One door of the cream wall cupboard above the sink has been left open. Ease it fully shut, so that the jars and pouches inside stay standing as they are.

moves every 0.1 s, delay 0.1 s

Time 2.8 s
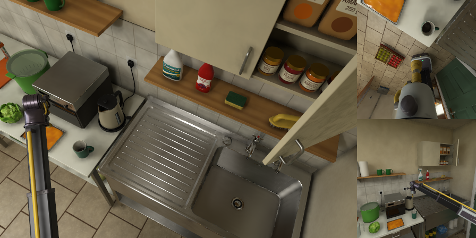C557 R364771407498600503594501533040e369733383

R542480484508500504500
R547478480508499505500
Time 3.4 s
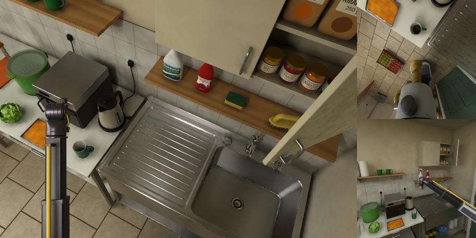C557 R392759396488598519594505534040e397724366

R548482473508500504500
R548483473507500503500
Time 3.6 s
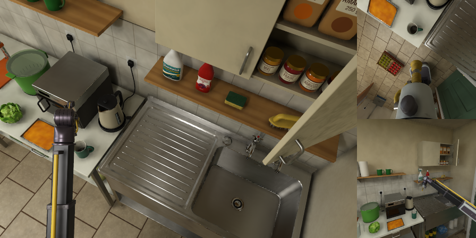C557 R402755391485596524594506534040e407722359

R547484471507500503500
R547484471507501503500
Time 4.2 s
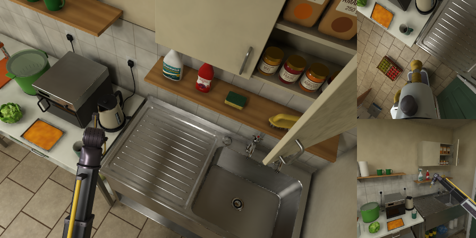C557 R434745372478589540593508535040e441716333

R547485469507501503500
R547486469507501503500
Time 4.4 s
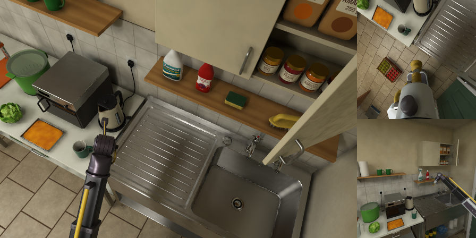C557 R444742366476586545593508535040e450715325

R546486469507501502500
R546486469507500502500
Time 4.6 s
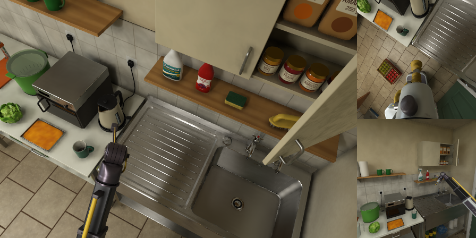C557 R451740362475584548593508535040e455714321

R546487469507500502500
R547486469507500503500
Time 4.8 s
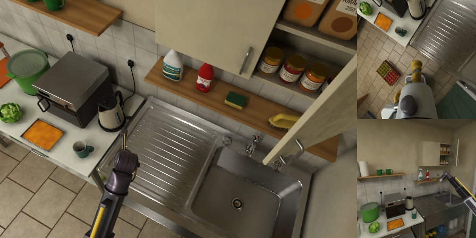C557 R461737356473581552593508535040e463713314

R547486469507501503500
R547486469506501502500
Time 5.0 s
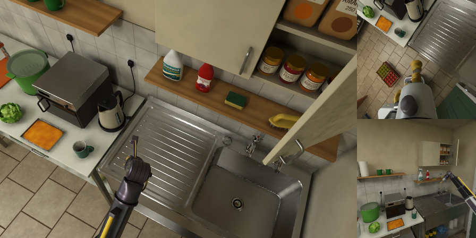C557 R473733348471577557593509535040e477711303

R546487469506501502500
R546486469507500502500
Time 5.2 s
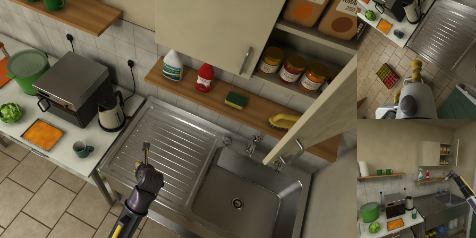C557 R483730342470574560593508535040e486710296

R547485470507500502500
R547485470507501502500
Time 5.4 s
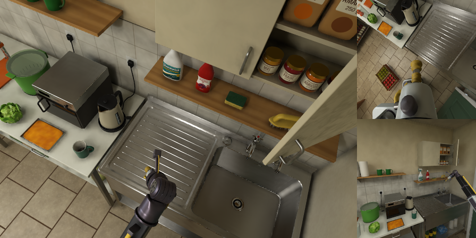C557 R492727336469570564593508536040e495709290

R546485471507501503500
R546485470508500503500
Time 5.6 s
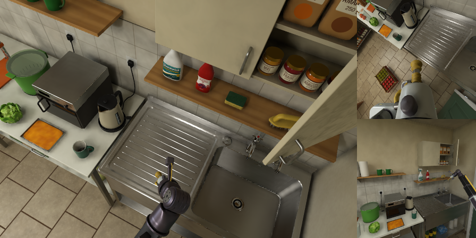C557 R502724330468566568593508535040e504708283

R548484471508500502500
R548484472507501502500
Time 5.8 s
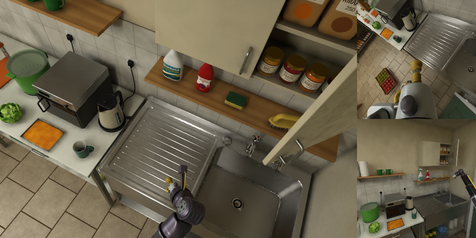C557 R512721324467561572593508536040e513707277

R547483473507501502500
R548483473508501502500
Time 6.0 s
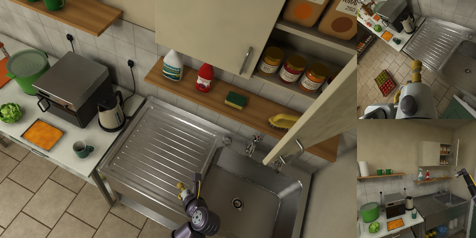C557 R522718319466557575593508536040e522706271

R549482474508500502500
R549481475508500503500
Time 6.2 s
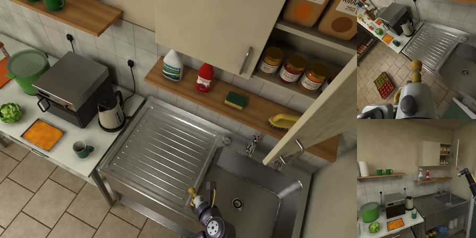C557 R532714313466552578593507536040e532704265

R548481476508500503500
R548480477509501502500
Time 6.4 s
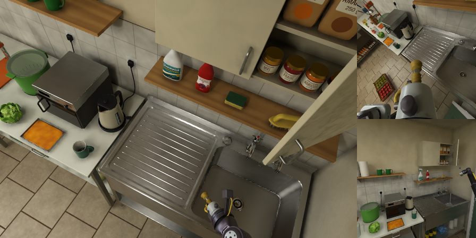C557 R539711310465548580593508537040e537703263

R549478479509501502500
R549477482509500503500
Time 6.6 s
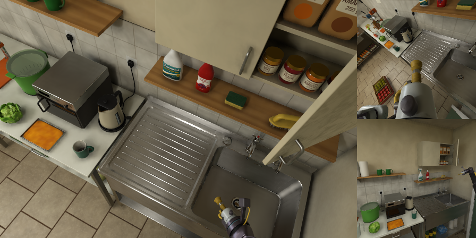C557 R552706305464541584593507536040e551701256

R549475484510500503500
R550474486510500502500
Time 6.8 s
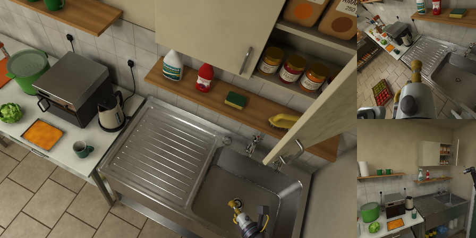C557 R562701301463535586593506537040e561699252

R549471489511500502500
R549470493511500503500
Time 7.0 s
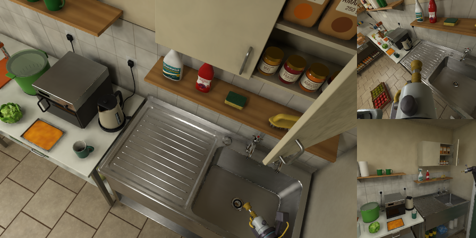C557 R572695299462528588593505538040e571696250

R547468498511500503500
R546466503512500503500
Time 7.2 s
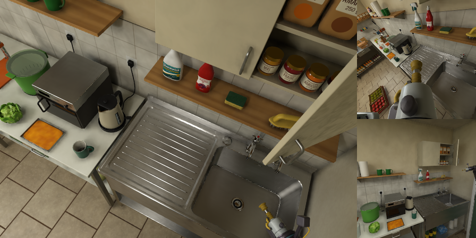C557 R580690299462522590592505538040e576695249

R543464509512500503500
R541463513512500503500
